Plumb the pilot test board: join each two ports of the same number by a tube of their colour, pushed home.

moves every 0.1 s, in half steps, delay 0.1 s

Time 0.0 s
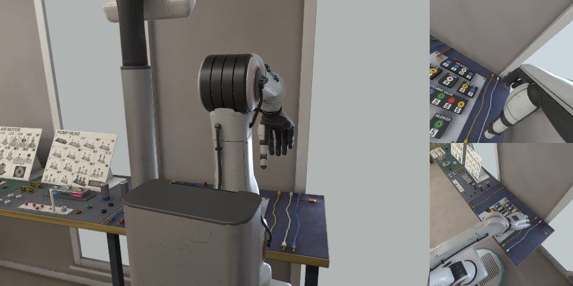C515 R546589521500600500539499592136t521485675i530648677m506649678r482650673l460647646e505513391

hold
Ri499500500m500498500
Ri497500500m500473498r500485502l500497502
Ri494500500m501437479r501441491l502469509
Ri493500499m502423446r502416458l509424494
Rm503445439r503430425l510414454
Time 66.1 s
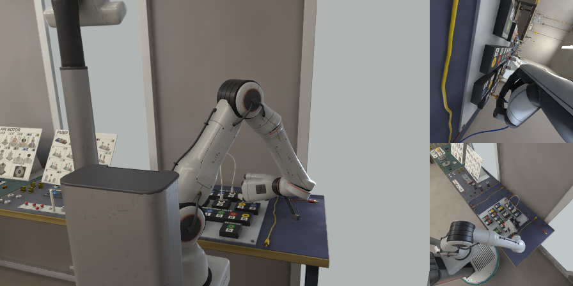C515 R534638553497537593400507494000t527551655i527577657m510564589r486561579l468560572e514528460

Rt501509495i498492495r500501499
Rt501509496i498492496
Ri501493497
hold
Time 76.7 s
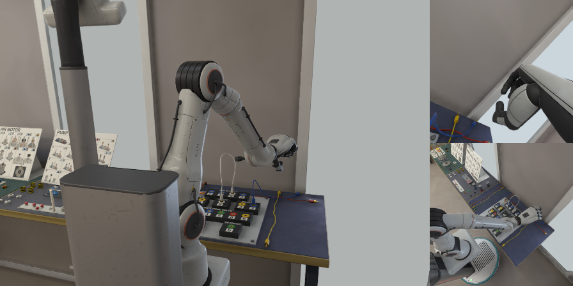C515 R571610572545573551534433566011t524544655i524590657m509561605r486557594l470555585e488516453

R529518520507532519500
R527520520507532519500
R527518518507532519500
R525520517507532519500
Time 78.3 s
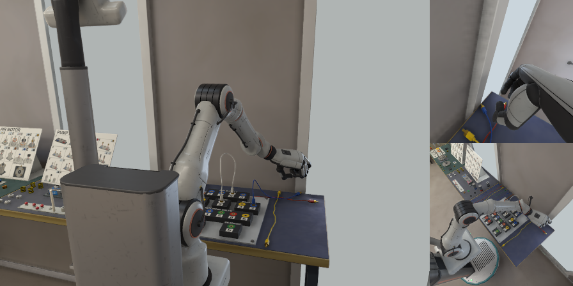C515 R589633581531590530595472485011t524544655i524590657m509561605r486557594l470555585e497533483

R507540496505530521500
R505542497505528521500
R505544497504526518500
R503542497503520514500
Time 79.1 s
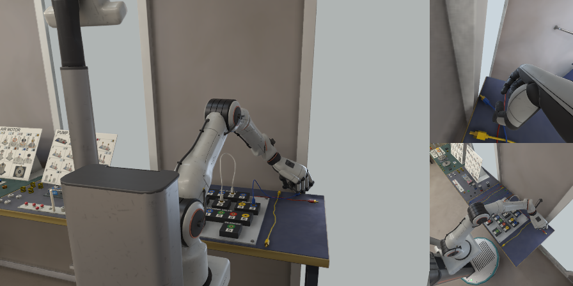C515 R590649580520594527589495454011t524544655i524590657m509561605r486557594l470555585e503545493

hold
hold
R505504511500498500500
R508514525500496500500
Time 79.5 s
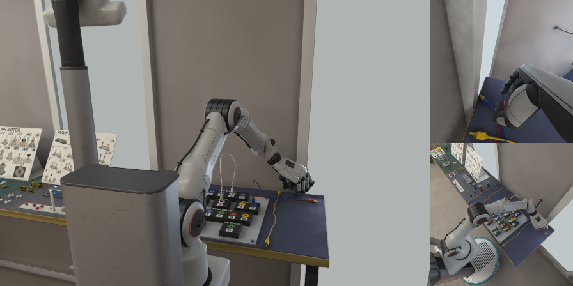C515 R590649580520594527588495454011t524544655i524590657m509561605r486557594l470555585e503545493

R512522534500494500500
R513524536502492500500
R511526528502494500500
R507526521502496500500
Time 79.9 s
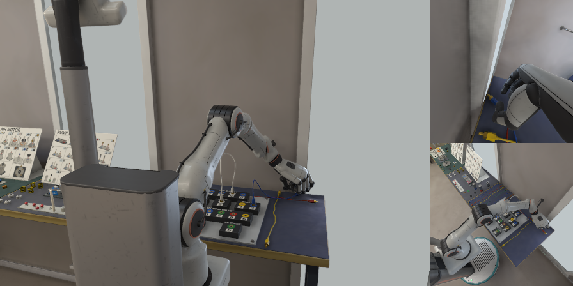C515 R593653587518595527590495457011t524544655i524590657m509561605r486557594l470555585e505551497

R503522514
R501516506
R500508500
hold
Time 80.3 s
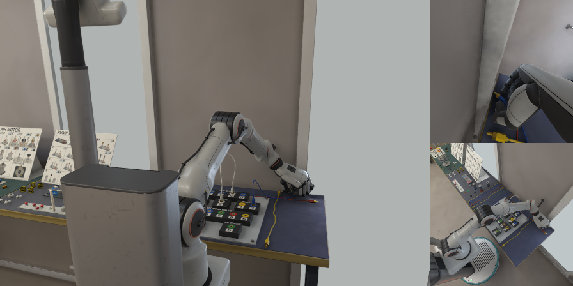C515 R594659591518594528591495459011t524544655i524590657m509561605r486557594l470555585e507556500

hold
R500498498
Rt500502500i500497500
Rt500504500i501494500
Rm500501501
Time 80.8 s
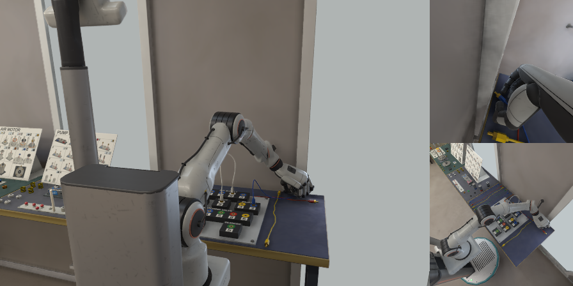C515 R594659591518594528591495459009t524545655i525589657m509561605r486557594l470555585e507556500

Rt500503500i501494499
Rt500503500i500494499
Ri500494500
Rt500503500i500495500
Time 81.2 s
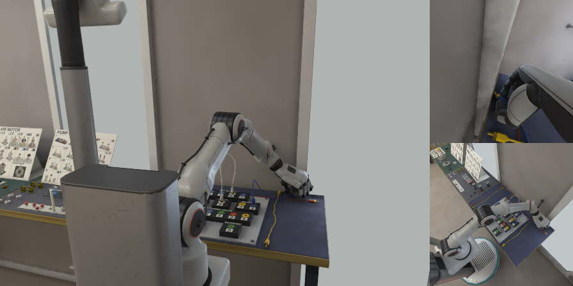C515 R594659591518594528591495459002t524549655i526582657m509562605r486557594l470555585e507556500

Rt500499500i500499500
Rt501511495i502488493m500500498r500501498l500501498
Rt503523487i505477485m500499495r500500496l501500496
Rt505531481i507471479r500500496l501501496
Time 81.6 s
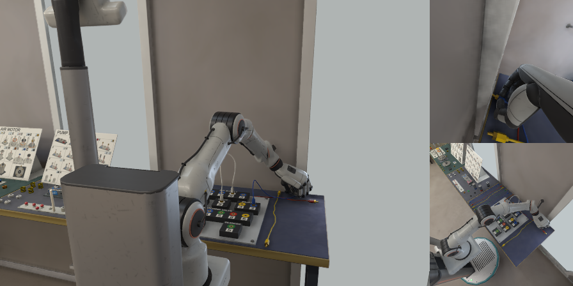C515 R594659591518594528591495459000t524551654i526578656m509562604r486557593l470556584e507556500

Rt505529482i506474481m500500495r500500496l501501496
Rt504528485i506475484m500500495r500500496l501501496
Rt503523488i505479487r500500496
Rt503519490i504482490m500500496r500501496l500501497
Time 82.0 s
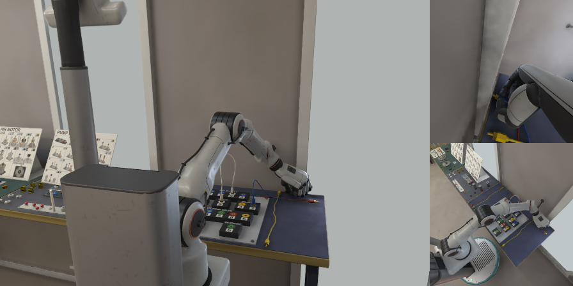C515 R594659591518594528591495459000t525552654i526578656m509561597r486557587l470557578e507556500

Rt502515492i503486492m500500496r500501496l500501497
Rm500500496r499501496l500501497
Rm500500496r499501496l500501497
hold
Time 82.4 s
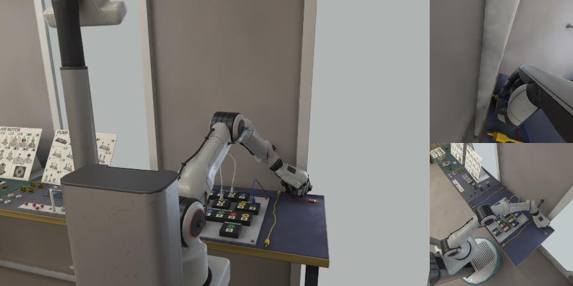C515 R594659591518594528591495459000t525552654i527578657m509561592r486558582l470558575e507556500

Rm500502498r500502498l500501498
hold
R497488497498498499500t502512494i502488493m500502499r500502499l500501499
R494472493496496499500t501510495i501490494m500501499r499502499
R485454489491490496500t501509496i501491495
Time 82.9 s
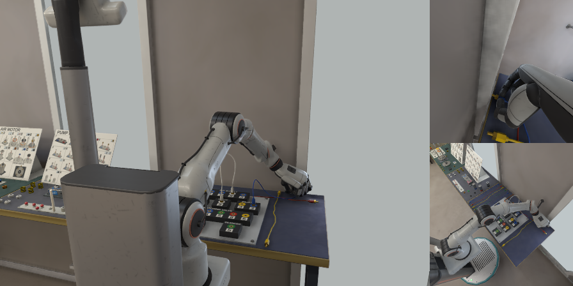C515 R594659590518594527591494459000t525552654i527578657m509563590r486560580l469559572e507556499

R474444484484482493500t501508496i501492496
R466438485479476490500t502510495i502491495
R466442487475474491500t502511494i502490494
R464448488473474490500t502513494i502488493
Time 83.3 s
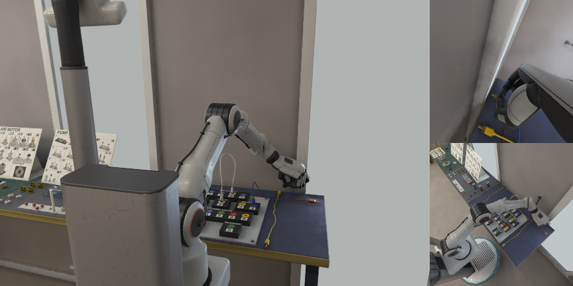C515 R589648587520596520595487472000t525552655i526578657m509564589r485561579l469560572e502548495

R462450488475474489500t502514493i502487492
R458450489477474489500t502515492i503486491
R458450487477474489500t502516492i503485491
R456452490474474488500
